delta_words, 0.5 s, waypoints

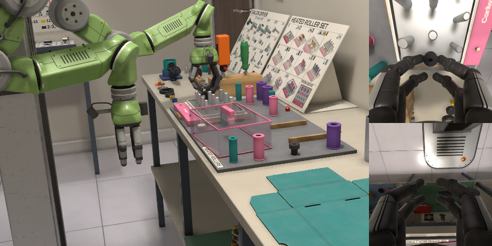R -161 434 1162, 0 100 0, -21 0 98, 20, tips 18 -18 146, 18 18 146, -18 18 146, -18 -18 147. L 48 399 1675, 1 100 0, -98 1 -21, 21, tips 18 18 146, 18 -19 147, -18 -12 145, -18 12 144. Base. Camera 1245, -2 29 96, 100 6 0

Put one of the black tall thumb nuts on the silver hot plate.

R right 0 tipaway 0 close 1t500500500i500500500m500500500r500500500 L down 2 tipaway 0 open 7t500503500i500497499m500498499r500502500 B500500500
